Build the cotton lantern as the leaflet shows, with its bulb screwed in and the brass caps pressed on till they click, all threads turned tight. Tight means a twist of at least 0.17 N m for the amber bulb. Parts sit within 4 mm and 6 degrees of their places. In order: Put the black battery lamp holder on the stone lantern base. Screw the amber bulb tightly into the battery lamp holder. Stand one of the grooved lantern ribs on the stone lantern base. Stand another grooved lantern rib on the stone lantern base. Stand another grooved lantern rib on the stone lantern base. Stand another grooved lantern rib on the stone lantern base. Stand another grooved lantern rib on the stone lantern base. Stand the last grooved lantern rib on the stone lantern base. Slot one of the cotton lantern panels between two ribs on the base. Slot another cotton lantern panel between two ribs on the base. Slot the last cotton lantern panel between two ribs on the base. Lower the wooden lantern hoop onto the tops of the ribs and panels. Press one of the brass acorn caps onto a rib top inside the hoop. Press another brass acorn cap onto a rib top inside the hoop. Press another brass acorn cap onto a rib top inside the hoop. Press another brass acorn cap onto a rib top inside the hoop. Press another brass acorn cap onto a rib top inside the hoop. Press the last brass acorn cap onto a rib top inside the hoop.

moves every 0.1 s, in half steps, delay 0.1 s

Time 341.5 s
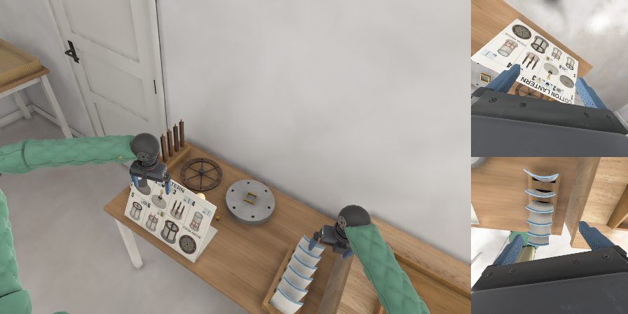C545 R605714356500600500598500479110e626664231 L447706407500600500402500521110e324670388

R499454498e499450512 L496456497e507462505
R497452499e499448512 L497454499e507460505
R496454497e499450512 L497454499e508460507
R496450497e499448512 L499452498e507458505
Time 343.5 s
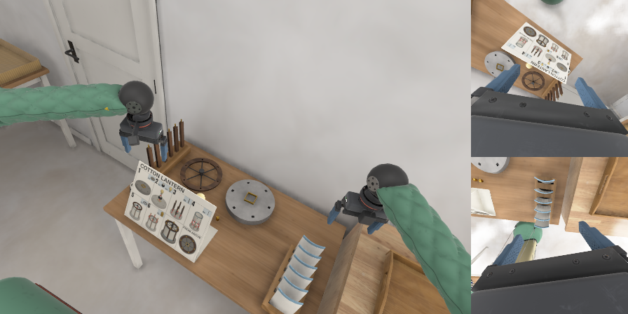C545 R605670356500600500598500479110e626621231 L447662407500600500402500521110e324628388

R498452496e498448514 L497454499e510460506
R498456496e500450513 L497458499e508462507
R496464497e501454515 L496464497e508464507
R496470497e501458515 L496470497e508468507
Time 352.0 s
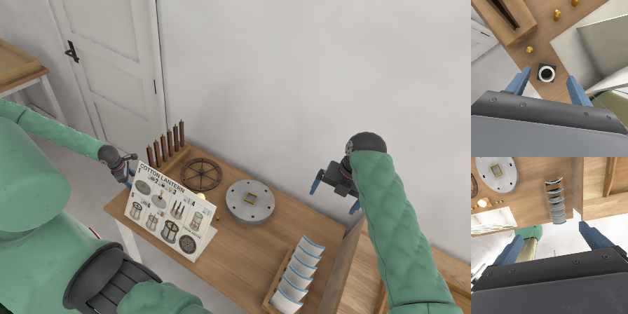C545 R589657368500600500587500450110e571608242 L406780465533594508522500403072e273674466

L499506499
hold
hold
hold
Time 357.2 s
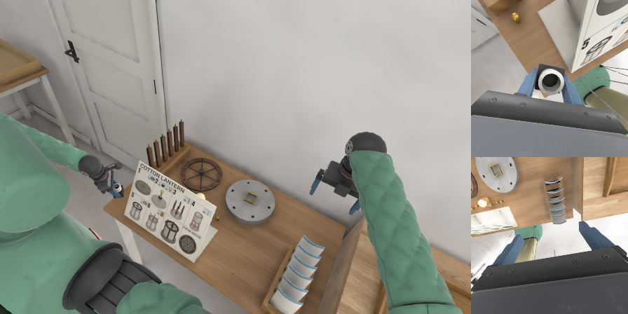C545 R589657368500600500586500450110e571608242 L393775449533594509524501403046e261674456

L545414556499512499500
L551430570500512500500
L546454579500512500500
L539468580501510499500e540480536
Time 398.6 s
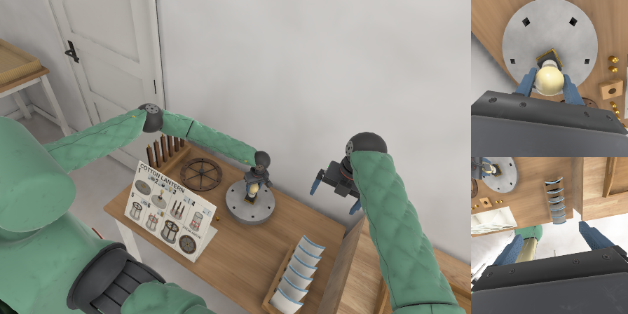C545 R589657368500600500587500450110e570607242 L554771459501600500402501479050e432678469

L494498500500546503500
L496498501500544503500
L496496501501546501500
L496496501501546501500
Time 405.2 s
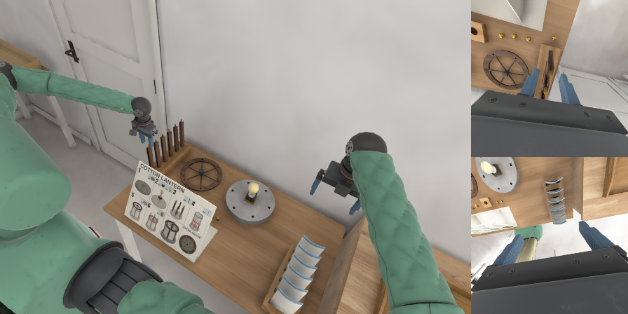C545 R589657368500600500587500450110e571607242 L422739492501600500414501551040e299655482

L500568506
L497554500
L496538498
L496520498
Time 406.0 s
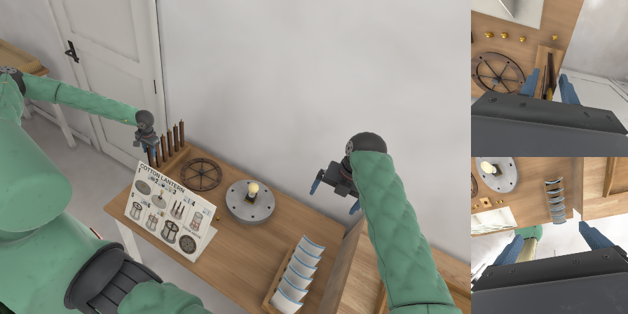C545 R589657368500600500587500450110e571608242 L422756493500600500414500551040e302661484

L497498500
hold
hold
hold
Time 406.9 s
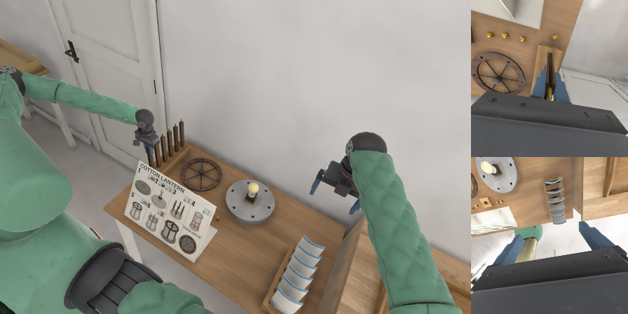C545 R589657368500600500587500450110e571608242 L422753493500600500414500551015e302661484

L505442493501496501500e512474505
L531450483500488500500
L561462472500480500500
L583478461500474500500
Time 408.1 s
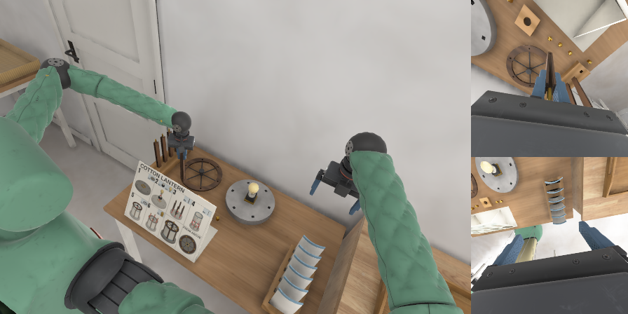C545 R589657368500600500587500450110e571608242 L468738473500600500400500506015e344653494

L599496455501472499500
L599496455500470497500e617506493
L599496452500470497500
L598496453500472500500
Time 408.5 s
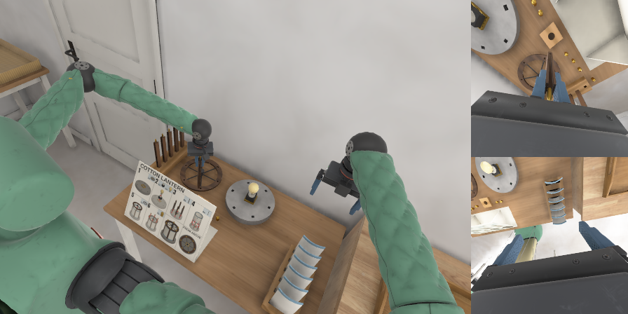C545 R590657368500600500587500450110e571607242 L490738463500600500401500485015e367654494

L596498452500472500500
L599500452501470499500
L600504453501470499500
L596506455500472497500e613514464
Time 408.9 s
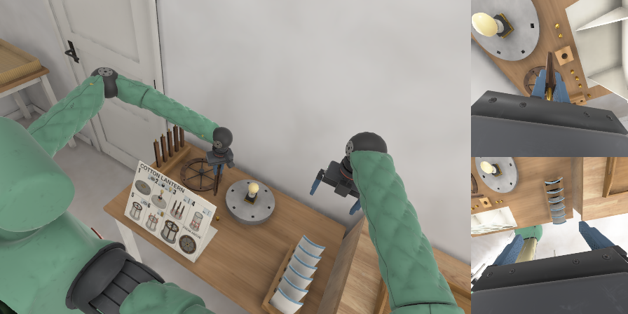C545 R589657368500600500587500450110e570607242 L513739453499600500407499463015e394656489

L595508456500472497500e611518460
L579512462501476499500e593524463
L561520470500480500500e577530466
L535526482500486497500e549528477
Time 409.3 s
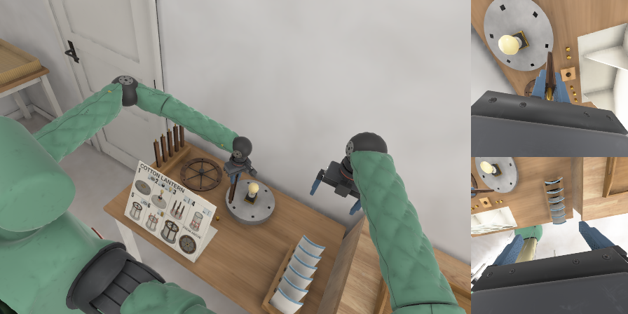C545 R590657368500600500587500450110e570607242 L529741445499600500414499448015e409658483

L512530492e532528485
L497518500
L496504501500500500500
hold
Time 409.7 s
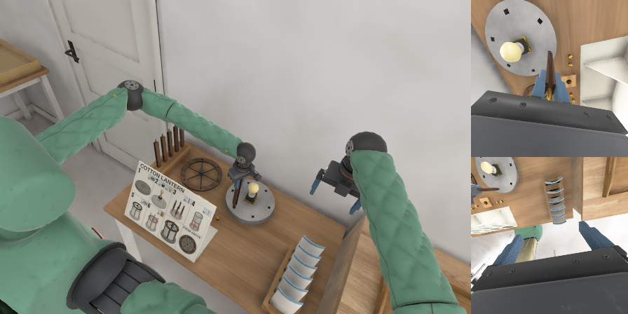C545 R589657368500600500586500450110e570606242 L532746444500600500417500444015e414661481

hold
hold
L499500499
L499504499
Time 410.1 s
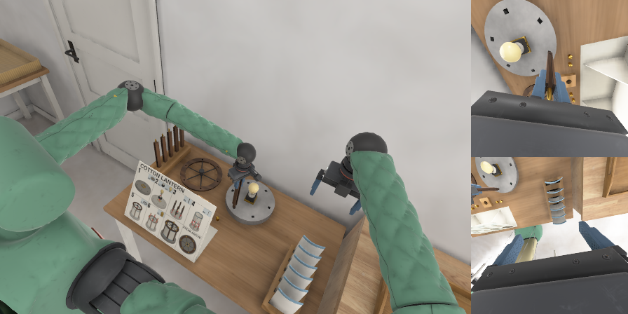C545 R590657368500600500586500450110e570607242 L533747444500600500417500444015e415661481

L497508497
L496508498
L496508498
L496510498
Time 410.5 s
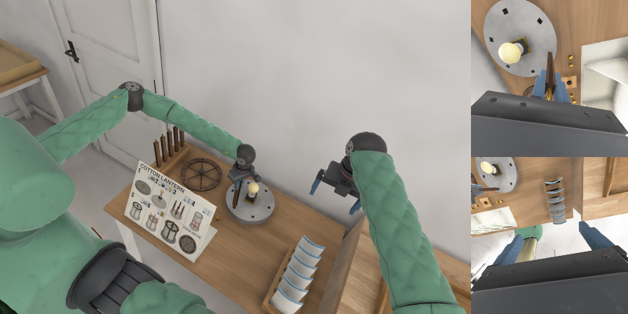C545 R589657368500600500587500450110e570607242 L533748444500600500417500444015e415662481

L496514498
L497510500
L497506500
L497506500
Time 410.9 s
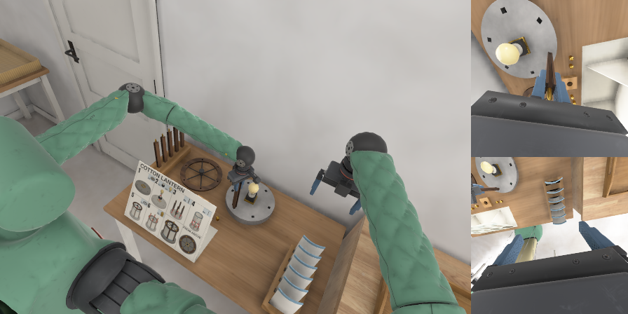C545 R590657368500600500587500450110e571607242 L533751444500600500417500444015e415664481

L496506498
L496506498
L496506498
L497508500499500501500
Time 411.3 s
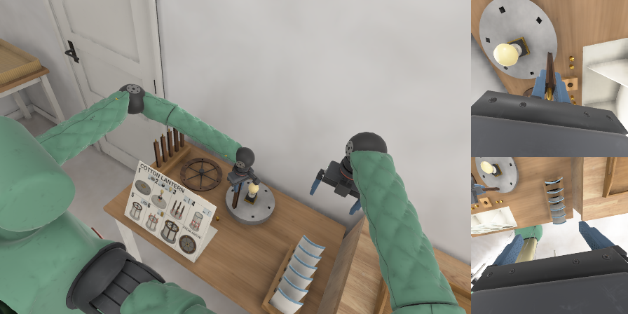C545 R589657368500600500587500450110e570607242 L533753444500600500417500444015e415665481

L497510500
L496508498
hold
L496502498
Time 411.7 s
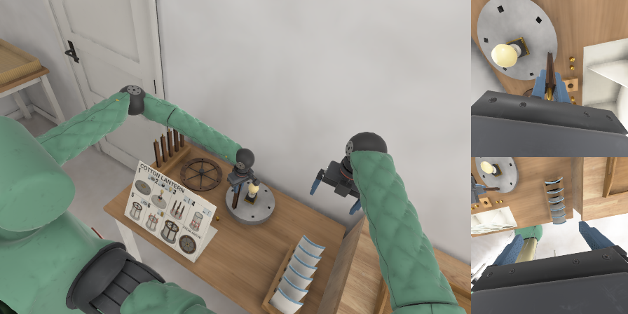C545 R589657368500600500587500450110e570607242 L533755444500600500417500444015e415666481

hold
hold
L497500497
L496500498500500500521
L496498498
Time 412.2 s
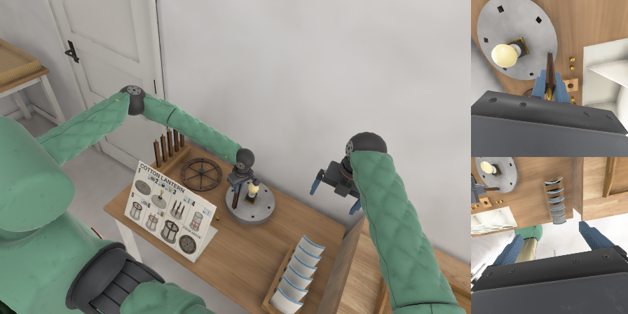C545 R589657368500600500587500450110e571607242 L533755444500600500417500444015e415666480

hold
hold
L497492500
L499462499
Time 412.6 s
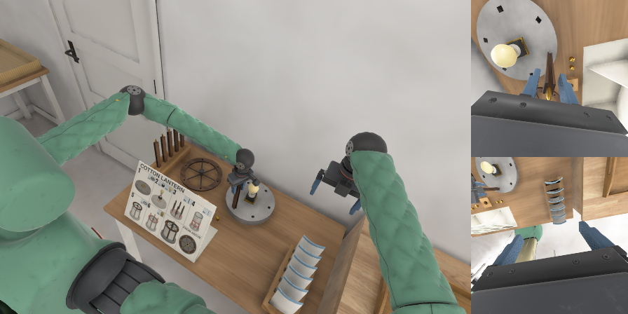C545 R589657368500600500587500450110e570607242 L533755444500600500417500444036e415666481

L496428498500502500504
L486402505500510500500
L472394514500518500500
L444418531500524500500
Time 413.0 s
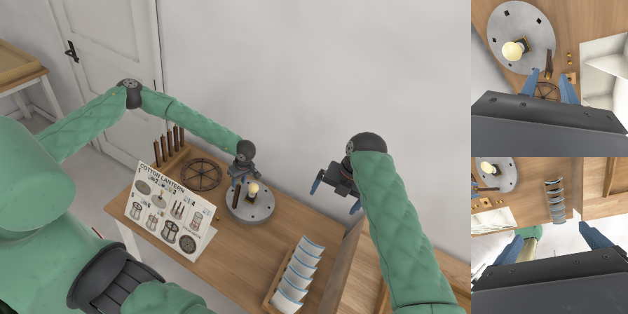C545 R589657368500600500587500450110e570607242 L530738445500600500414500450040e411657482

L419442545500528500500
L399472558500530500500e413484532
L396486558500530500500
L396494558499530501500
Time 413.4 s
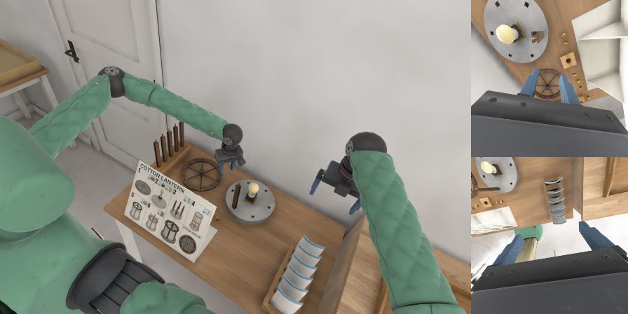C545 R589657368500600500587500450110e570607242 L515731454500600500406500466040e397652488

L395492559499530501500
R499498496 L395494559500530500500
L396494558500528500500e403498514
L396494558501528501500
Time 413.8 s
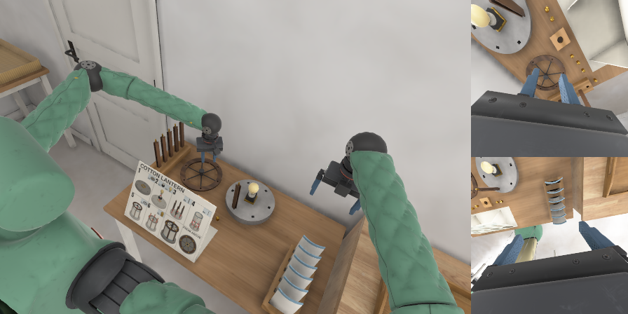C545 R589657368500600500587500450110e570607242 L494730466501600500401501487040e374652493

L396492558501530501500
L395494556499530501500
L396494558499530501500
L396496558500528500500e408502493
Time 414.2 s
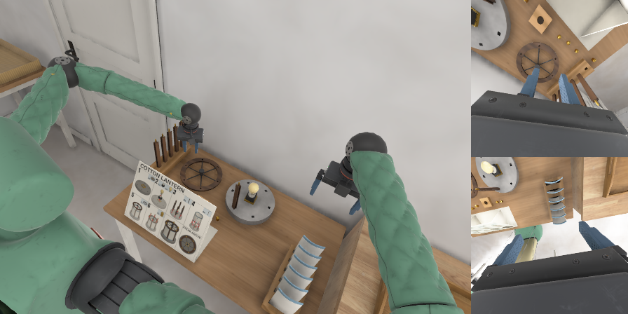C545 R589657368500600500587500450110e571608242 L473729478500600500400500508040e351651494

L395494559500530500500e400500490
L396492558500530500500e407502486
L396492558500530500500e410508483
L395498559501528501500e412506479
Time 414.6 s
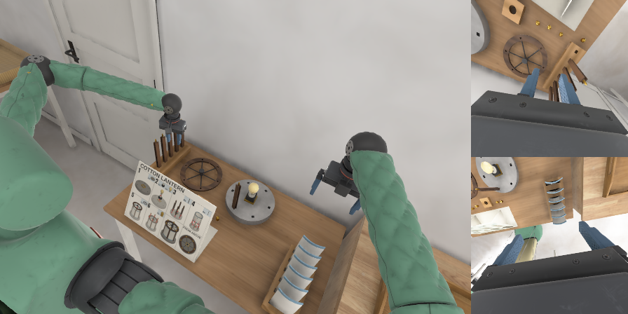C545 R589657368500600500587500450110e571607242 L452728490500600500404500529040e329651492

L396500558500528500500
L412516549500526500500
L427526541500524500500
L458538522501516501500
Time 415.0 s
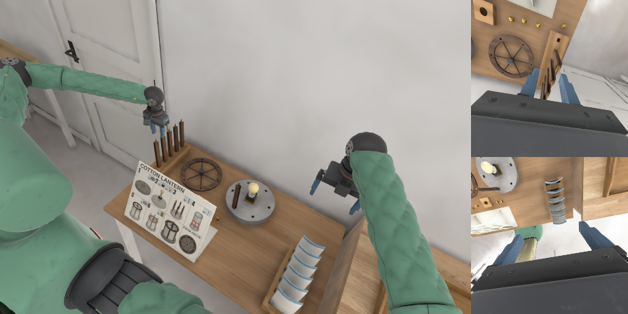C545 R589657368500600500586500450110e571608242 L431731502500600500413500549040e307654486

L483538507
L497526500500502500500
hold
L497498497500500500500
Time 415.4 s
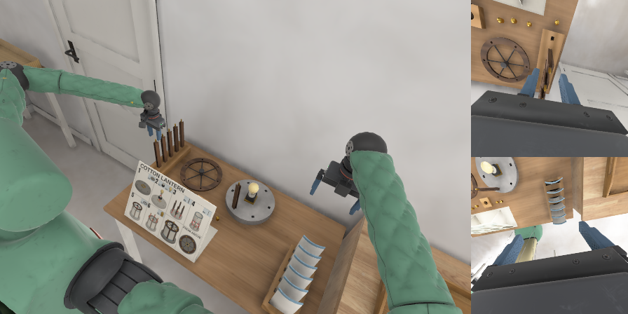C545 R590657368500600500587500450110e571608242 L429737503500600500415500552040e306656485

L496496498
hold
hold
L499528501e514508506
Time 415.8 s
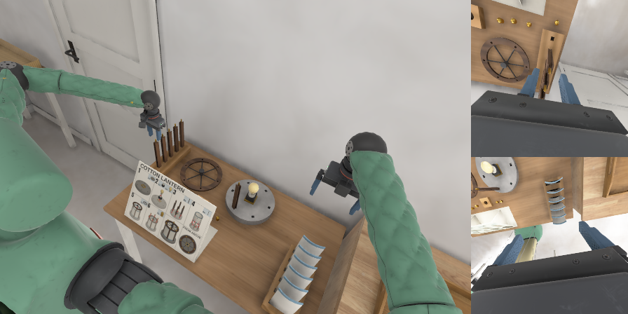C545 R589657368500600500587500450110e571608242 L429737503500600500415500552040e306656485

L497558503500502500500e521522508
L497574503e525528510
L496570501
L497556500
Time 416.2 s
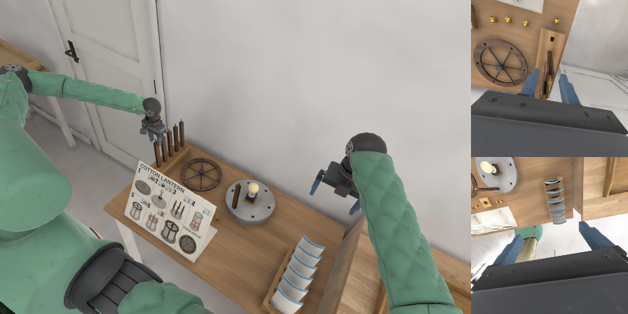C545 R590657368500600500587500450110e571608242 L429748504499600500415500553040e307660486

L497542497
L499518499
L497506497
L497498500
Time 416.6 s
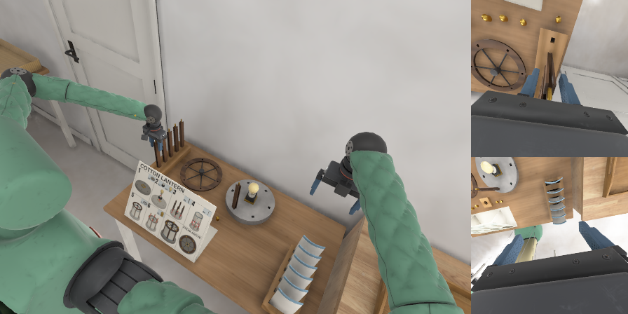C545 R589657368500600500587500450110e571608242 L429756504500600500415500553040e309663487

L497498500500500500460
hold
hold
hold
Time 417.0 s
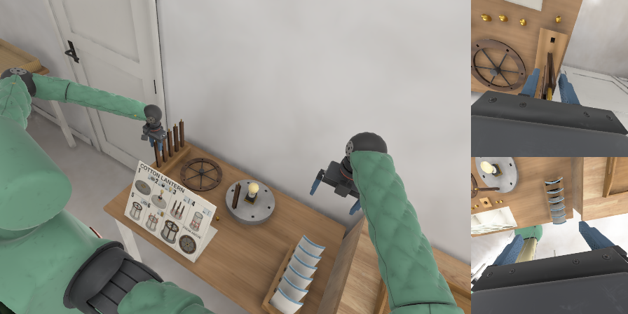C545 R589657368500600500587500450110e571607242 L429756504500600500415500553028e309664487

hold
hold
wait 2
L497472500
L499448499
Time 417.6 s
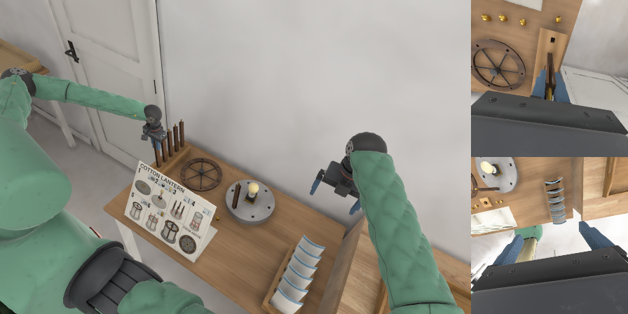C545 R589657368500600500587500450110e571607242 L429756504500600500415500553015e309664487

L502434496500496500500
L508438488500492500500
L527450470500480500500e531480510
L550464450500470500500e550484517
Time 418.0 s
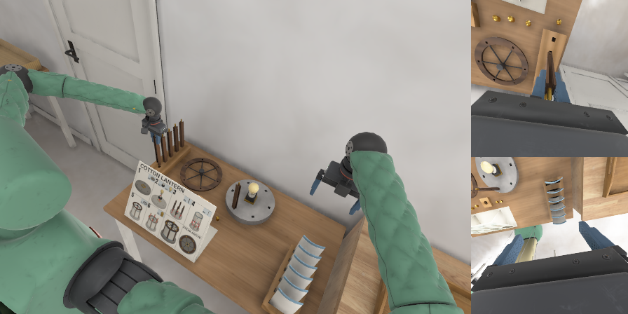C545 R589657368500600500586500450110e571608242 L431743501500600500412500547015e309658487

L566476436500462500500e571492523
L571482432500460500500e575498521
L571488432499460499500e578498522
L568494429499460499500e578506519
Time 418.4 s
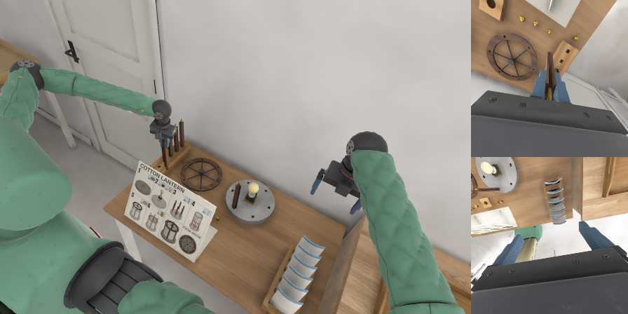C545 R590658368500600500587500450110e571607242 L444739490499600500403499524015e319656490

L569486430501460499500e583500518
L569498428500458500500e590508517
L571492432500460500500e591504512
L571496429499460499500e594506510
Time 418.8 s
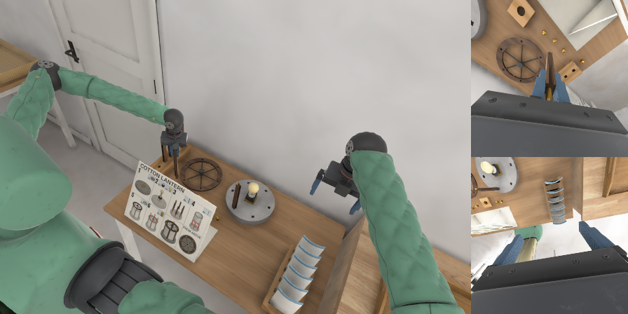C545 R589657368500600500587500450110e571607242 L461738474499600500400499492015e339656494

L571498429500460500500
L572492431501458499500
L571498432501458499500
L573496435499460499500e599510497
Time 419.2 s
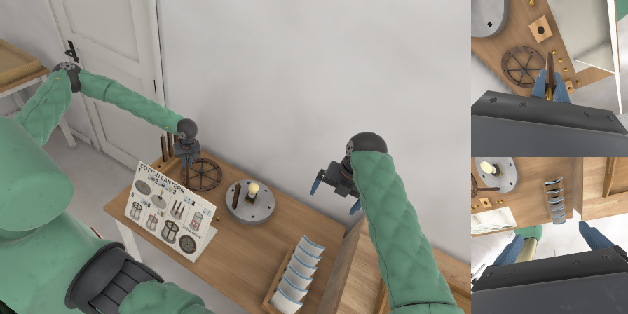C545 R590657368500600500587500450110e571607242 L474738461499600500406500467015e353657495

L576496435499460499500e604508493
L576496438500460500500e605504489
L577498439500458500500
L581494444501458499500
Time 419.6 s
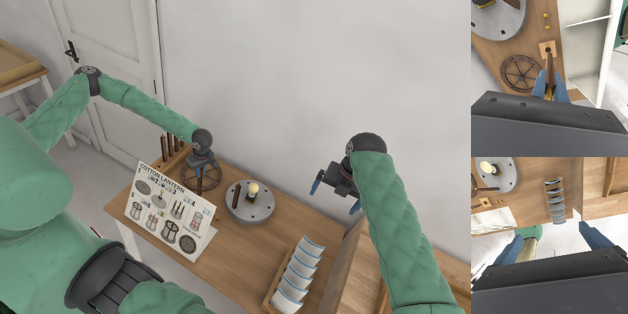C545 R590657368500600500587500450110e571607242 L493738447499600500421499438015e377658493

L584496444501458499500
L584496450500460497500
L586494455499460499500
L587494463500460500500
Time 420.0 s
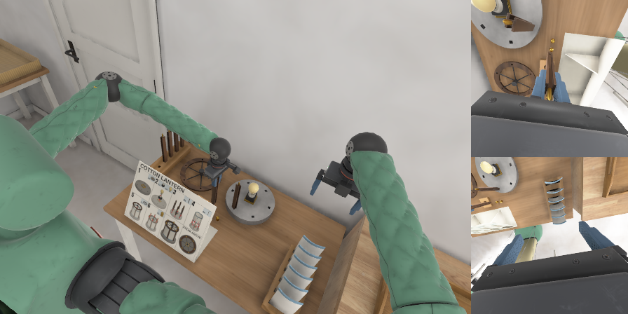C545 R590657368500600500587500450110e571607242 L509738438500600500440500420015e393659489

L594494470500460500500e603508462
L596496476501460499500e599508458
L597496486501460499500e595510456
L597496494501458499500
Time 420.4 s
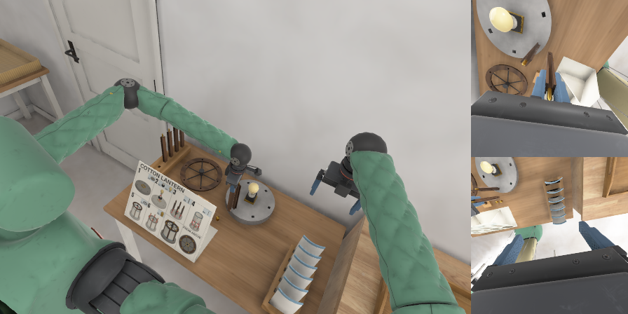C545 R590657368500600500587500450110e570607242 L531737432499600500468500405015e416661480

L596500500500458497500
L595508501500460497500
L581518500501464499500
L567526500501468499500
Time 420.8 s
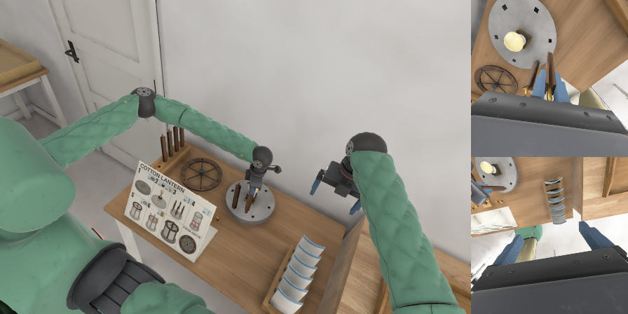C545 R589657368500600500587500450110e570607242 L551739432499600500496500400015e431663471

L538532501501480499500
L514534501501490499500
L496522501
L494506500499498499500
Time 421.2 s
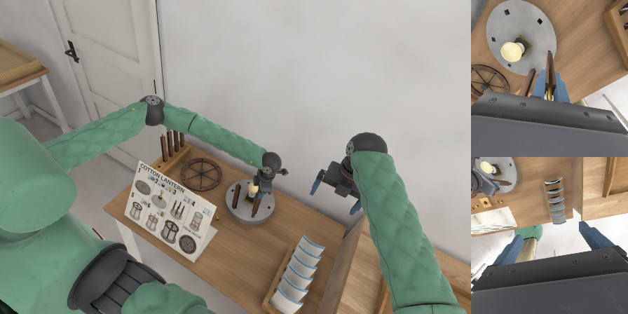C545 R590657368500600500586500450110e570607242 L556746432500600500506500400015e436667468

hold
L497496500500500500500
L499498499
L499502499
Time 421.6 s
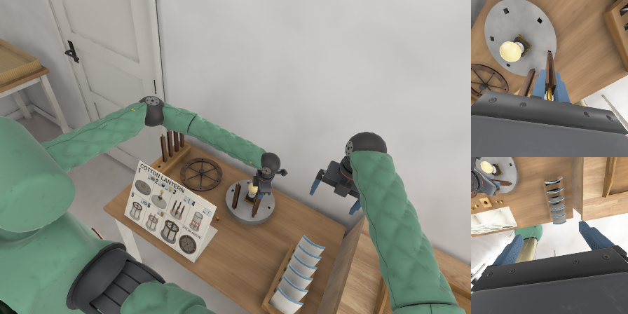C545 R589657368500600500587500450110e570607242 L556746432500600500507500400015e436668468

L497506500
L496506501
L494506500
L496506498
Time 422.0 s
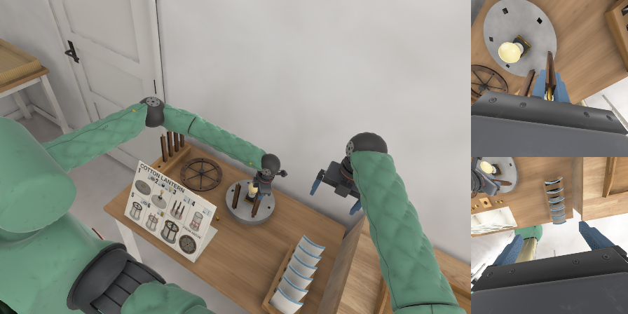C545 R589657368500600500586500450110e570607242 L556748432500600500507500400015e436669468

L496508498
L497512500
L497516500
L497498500
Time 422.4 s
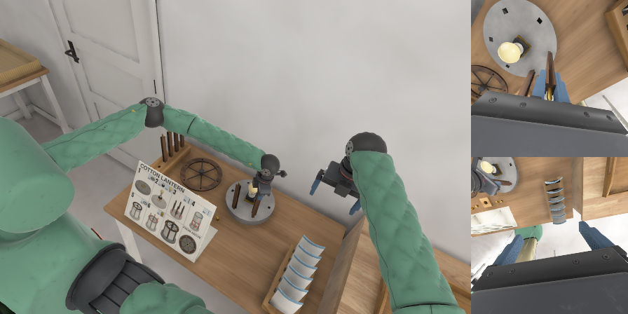C545 R589657367500600500587500450110e570607242 L556748432500600500507500400015e436669468

hold
hold
hold
hold
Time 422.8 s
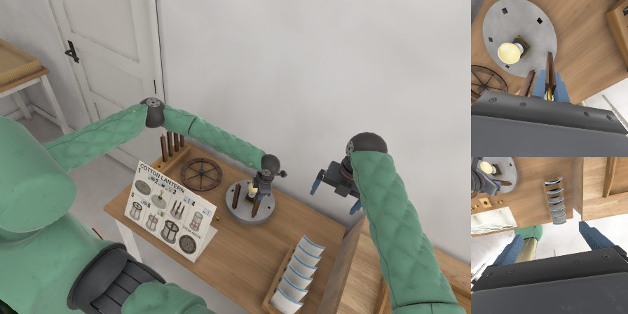C545 R590658368500600500586500450110e570607242 L556749433500600500507500400015e436669468

hold
hold
L496500498
L497504500
